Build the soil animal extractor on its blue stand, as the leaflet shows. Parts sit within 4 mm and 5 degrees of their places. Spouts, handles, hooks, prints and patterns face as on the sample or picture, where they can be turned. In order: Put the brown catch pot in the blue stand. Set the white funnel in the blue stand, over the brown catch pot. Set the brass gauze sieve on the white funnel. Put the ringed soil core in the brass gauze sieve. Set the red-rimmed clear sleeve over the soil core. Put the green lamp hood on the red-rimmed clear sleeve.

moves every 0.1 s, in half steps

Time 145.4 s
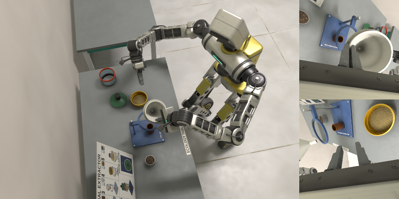C559 R468826464512577437473564572031e491820553 L488807395447579530478453586004e575805372

R486534524522488528500 L473510508466506489500
R484532522522488528500 L474514505466506489500
R484534522522490526500 L477520506466506489500
R483532521522490526500 L479528506466506489500
R483532521522488528500 L482544504469506489500
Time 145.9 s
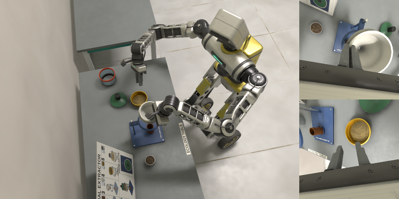C559 R463836470496589455451537579031e491819554 L481812397458591504480487597004e565797379

R485534519522488528500 L487554503474506490500
R484536518522490528500 L491550502485504494500
R482538516521490527500 L496540501
R480548513518490524500 L501522502
R479558512516492521500
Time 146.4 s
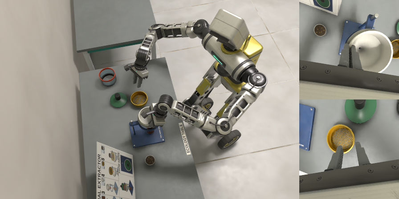C559 R458847475476593472437507577031e491819555 L479823397463593493482500598004e563800381

R482552506509496511500
R487538500 L500500500500500500500
R495520496
hold
R500500500500500500500
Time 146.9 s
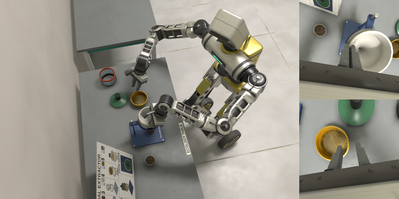C559 R455855475471593475435500576031e492822555 L479823397463593493482500598004e563800381

R500500500
hold
L498504501
L497508500498500501500
L497512500
L499512498
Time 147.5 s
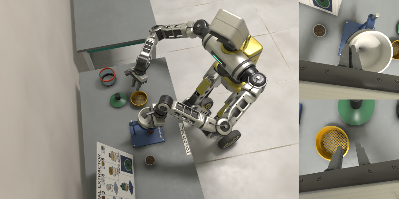C559 R455855475471593475435500576031e492822555 L478825397462592493482501598004e563801381

L500510500
L500510500
L500510500
L500510500499500498500
L500512500
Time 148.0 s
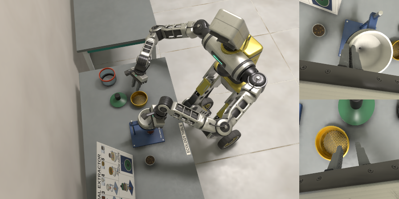C559 R455855475471593475435500576031e492822555 L478828397463593492482501598004e563802381

L500512500500500500500
L500512500
L500510500
L500506500
L500502500
